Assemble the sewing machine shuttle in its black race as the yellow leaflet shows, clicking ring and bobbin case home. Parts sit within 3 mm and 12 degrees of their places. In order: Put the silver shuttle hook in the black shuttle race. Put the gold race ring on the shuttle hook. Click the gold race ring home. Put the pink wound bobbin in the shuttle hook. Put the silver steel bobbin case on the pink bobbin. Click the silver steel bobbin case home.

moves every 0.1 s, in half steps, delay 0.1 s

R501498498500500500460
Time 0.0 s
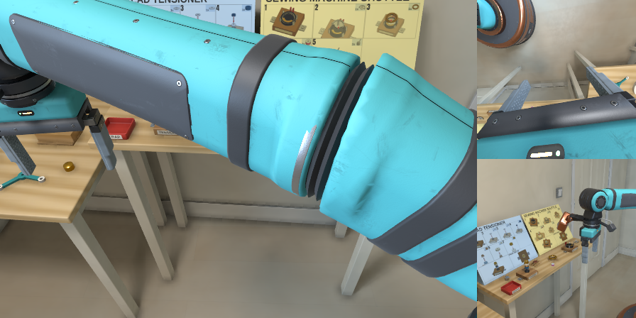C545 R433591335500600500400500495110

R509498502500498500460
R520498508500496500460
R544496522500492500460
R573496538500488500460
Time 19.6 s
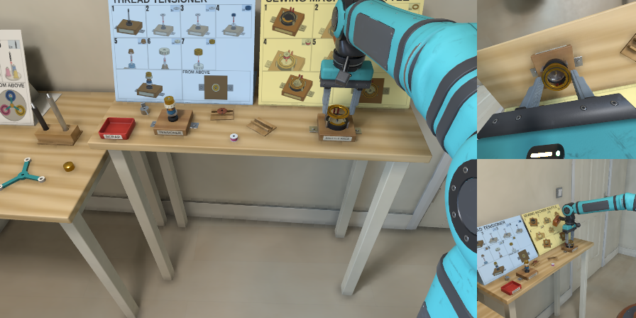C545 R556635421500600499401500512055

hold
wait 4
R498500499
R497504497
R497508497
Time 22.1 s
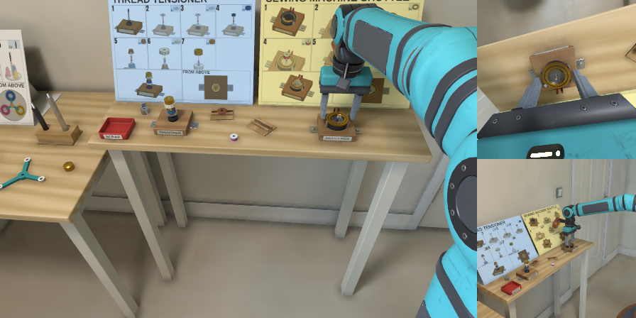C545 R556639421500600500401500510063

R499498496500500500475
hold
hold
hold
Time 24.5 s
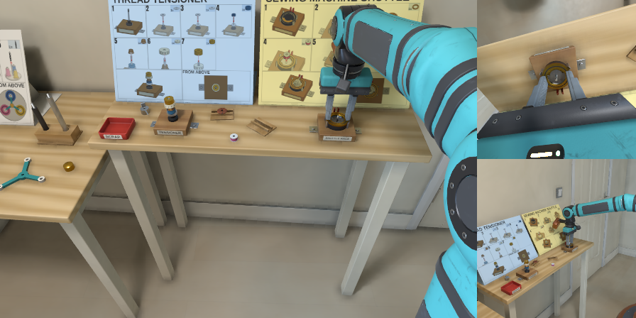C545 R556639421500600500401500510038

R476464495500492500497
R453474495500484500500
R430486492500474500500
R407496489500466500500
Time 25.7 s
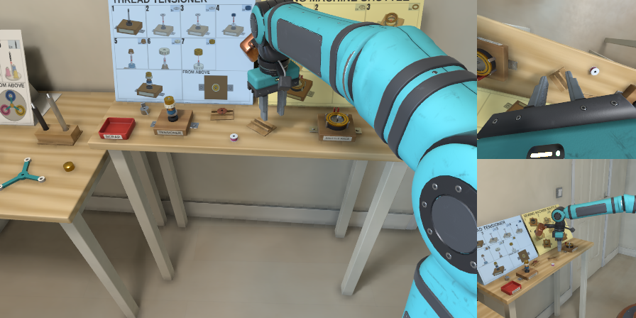C545 R512634418500600500410500456035

R392500489500460500500
R409510491499466502500
R430524492499474502500
R457530494500484502500
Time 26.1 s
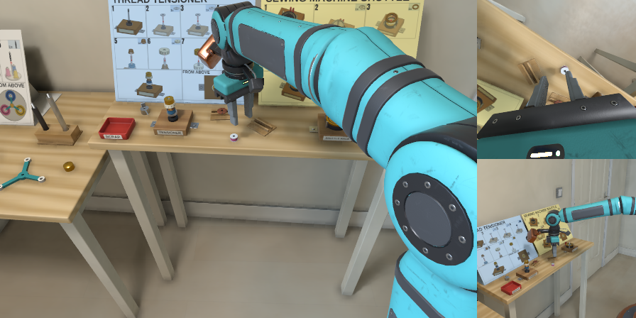C545 R493635416501600500423500436035

R478530495
R493518497
hold
hold
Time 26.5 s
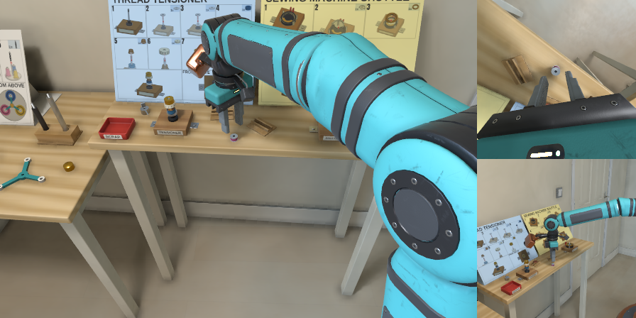C545 R489640416500600500427500432035

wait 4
R502504500
R502514500
R504528499
R504540499
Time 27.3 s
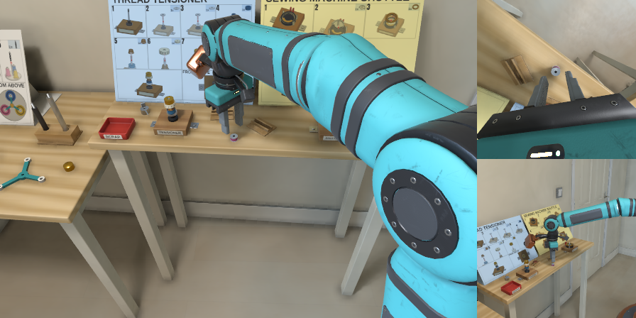C545 R489641416500600500427500432035

R503538497
R501526498
R501510498500500500480
hold
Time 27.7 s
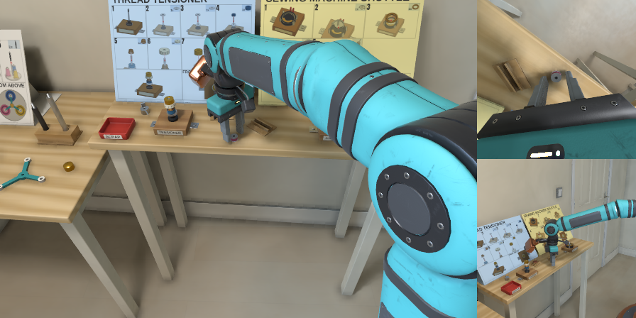C545 R489647416500600500427500432035

hold
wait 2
R502496500500500500494
hold
hold
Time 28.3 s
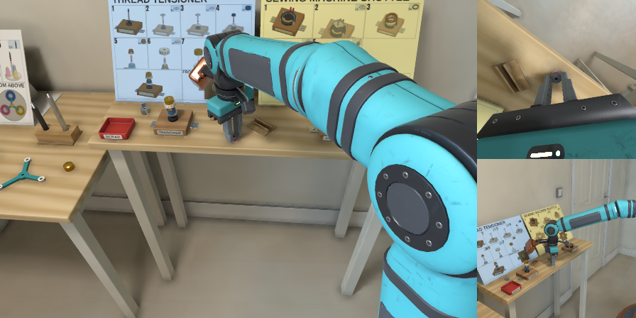C545 R489648416500600500427500432019

hold
R501496498
R503484497
R510468498500498502500
R529442501500492502500
R550424504500484500500
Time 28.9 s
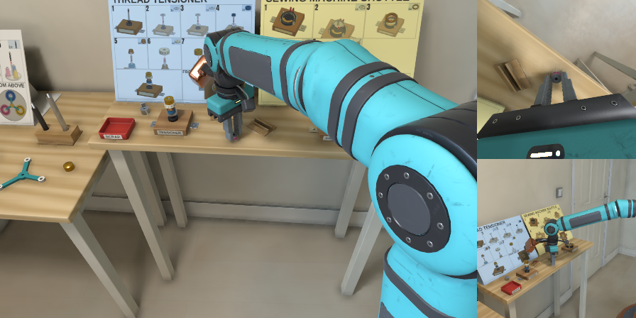C545 R489647416500600500427500432019

R579426506500476500500
R600444507500470500500
R617466509500466500500
R623484508500464500500
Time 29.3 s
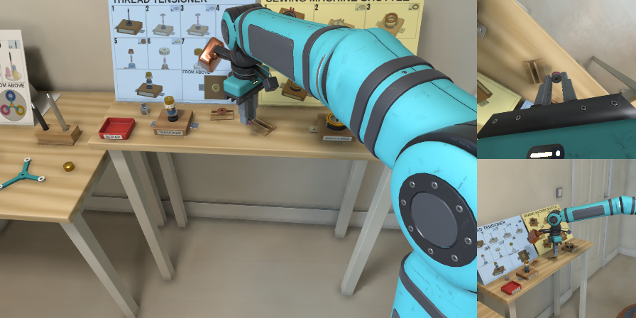C545 R501634417500600500436500423019

R626496509500464498500
R627498509500464498500
R627498509500464498500
R626498509500464500500
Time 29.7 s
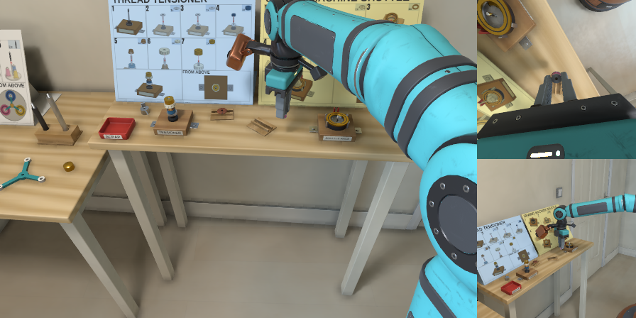C545 R523633419500600500455499411019

R623498508500464500500
R617498507500464500500
R600498507500470498500
R578500506501478498500
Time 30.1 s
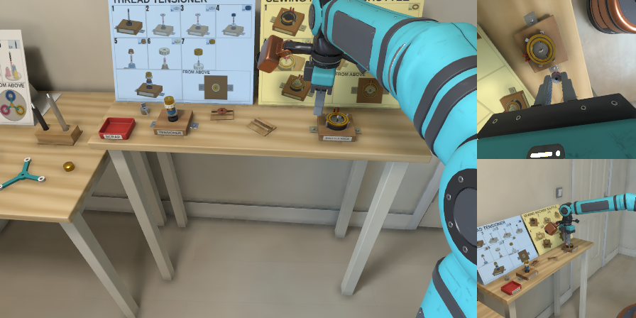C545 R545633420499600499477499403019

R548506503501486498500
R525512500
R510510498
hold
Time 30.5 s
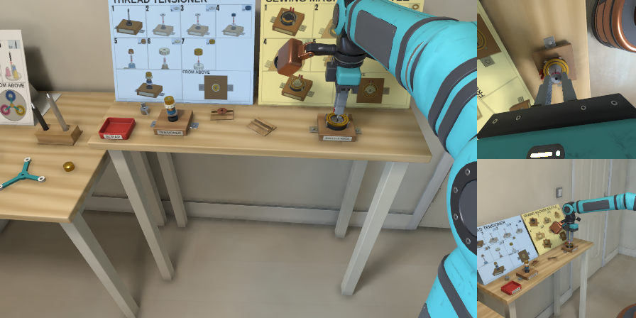C545 R556634421500600500487500401019

hold
hold
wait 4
R498500499
R498504500
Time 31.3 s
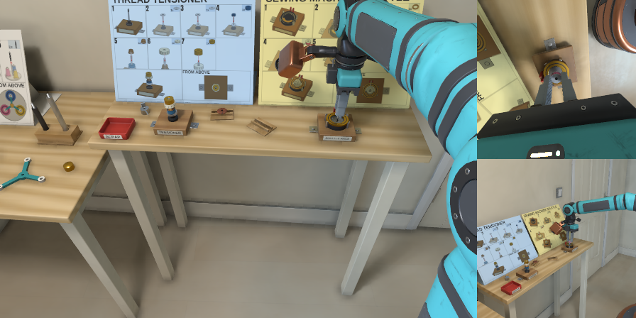C545 R556635421500600500487500401019

R498506500
R500506498
R500508498
R500510498
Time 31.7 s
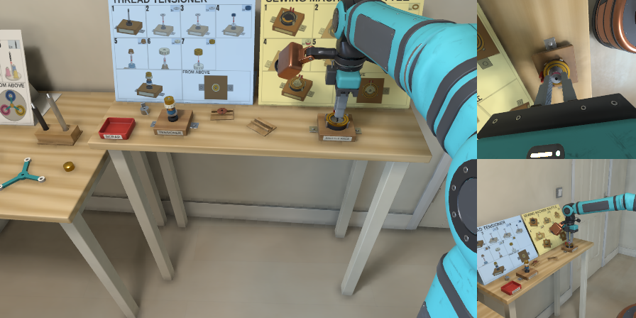C545 R556636421500600500487500401019

R500510498
R500510498
R501510498
R501510498
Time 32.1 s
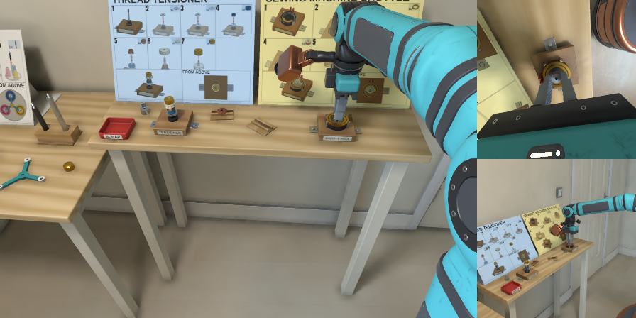C545 R556638421500600500487500401019

R500510498
R500506498
hold
hold
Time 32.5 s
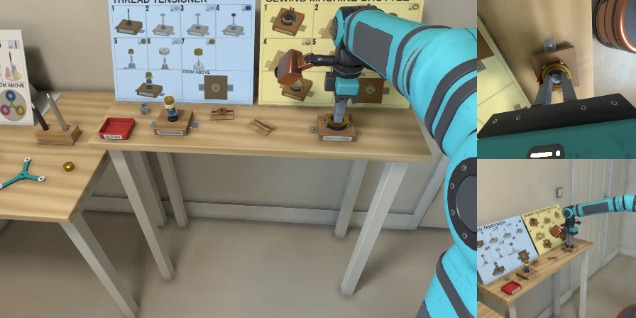C545 R556640421500600500487500401019

R500498498500500500510
R500498498500500500508
hold
hold
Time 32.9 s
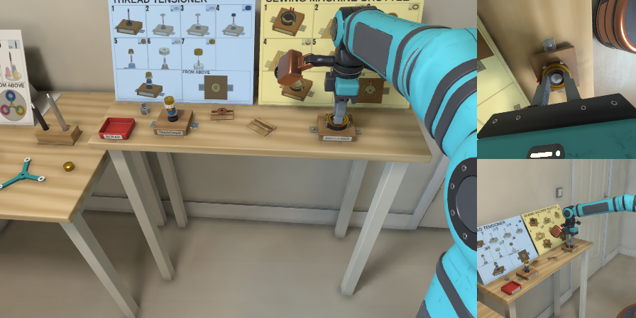C545 R556640421500600500487500401027

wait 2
R500492498
R500478498
R494468499500498500500
R484462502500494500500
R462470505500486500513
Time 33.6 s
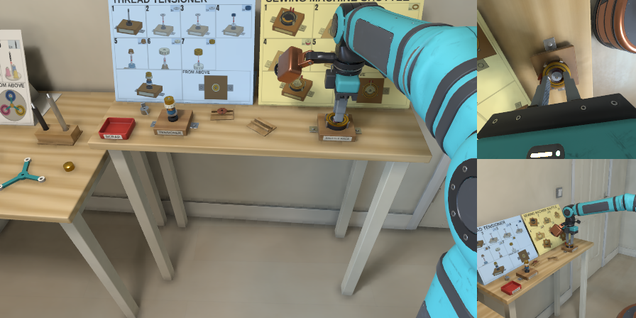C545 R556637421500600500488500401027

R437480511500476500500
R410490517500466500500
R388496521500460500500
R376498523500456500500
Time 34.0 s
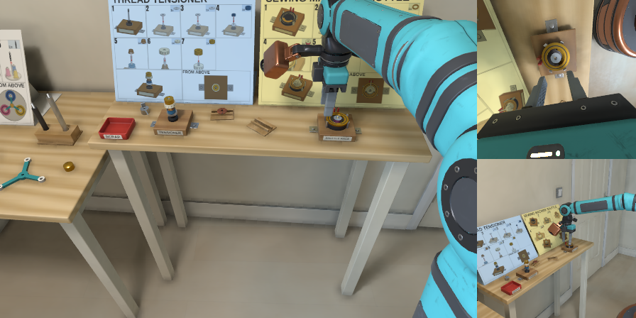C545 R546634423500600500500500400040

R372498524500454500500
R370498525499454502500
R370498525499454502500
R372500524500454502500
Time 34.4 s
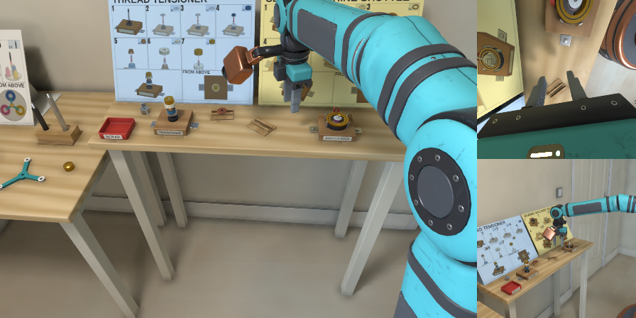C545 R527633428501600500525500403040

R372498524500454502500
R372498524500454502500
R372498524500454500500
R372498524500454500500
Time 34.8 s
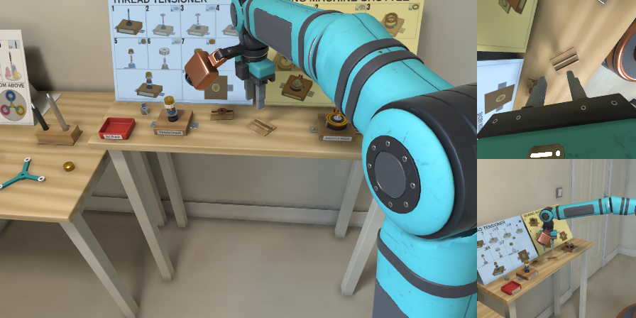C545 R501634433500600500554499416040

R372498524500454502500
R372498524500454502500
R373498526500454502500
R375496526500454500500
